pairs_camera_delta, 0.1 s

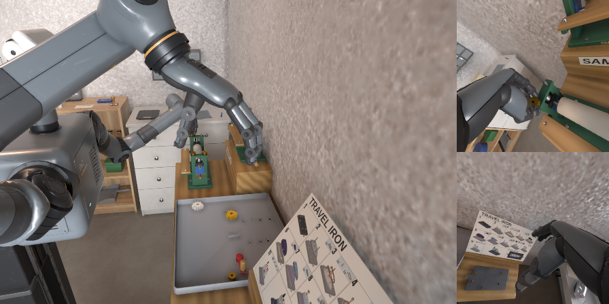R -20 -12 445, -1 90 44, 98 10 -18, 96, tips 17 -13 122, 29 106 123, 6 107 125, -18 107 121. L -199 -101 1521, -2 90 44, -43 39 -82, 15, tips 16 -30 123, 25 -63 125, 6 -61 124, -13 -40 60. Base. Camera 775, 1 -90 -44

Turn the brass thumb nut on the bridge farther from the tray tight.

R: position x=+1 y=+0 z=+0 thumb thumb_x=+0 thumb_y=+0 thumb_z=+0 ring ring_x=+0 ring_y=+0 ring_z=+0 | L: position x=+0 y=+0 z=+0 rotation rx=-0.8 ry=+26.4 rz=+12.3 grip=-15 thumb thumb_x=+4 thumb_y=-30 thumb_z=-12 index index_x=-1 index_y=+17 index_z=-6 middle middle_x=+0 middle_y=+11 middle_z=-6 ring ring_x=+0 ring_y=-1 ring_z=-3 | base forward=+0 left=+0 turn_left=+0.0
